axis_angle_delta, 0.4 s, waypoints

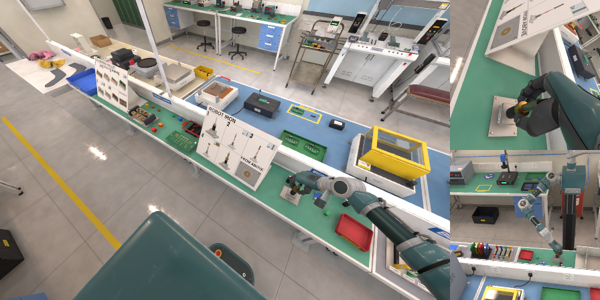R 523 -85 92, 0 -1 -100, 37 93 -1, 20, tips 16 29 124, 24 63 125, 6 64 125, -10 42 56, -22 41 51. Base. Camera 114 37 756, 49 34 -80, 56 -83 0

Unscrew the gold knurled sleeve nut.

position: 0.1 0.0 -0.1; rotation: 0.01 0.01 1.00 42.0; gripper: 0.5; thumb: 0.0 1.7 -0.5; index: -0.1 -0.8 -0.2; middle: 0.0 -0.8 -0.3; ring: 0.0 0.0 0.0; little: 0.1 -0.1 0.0
base: 0.0 0.0 0.0
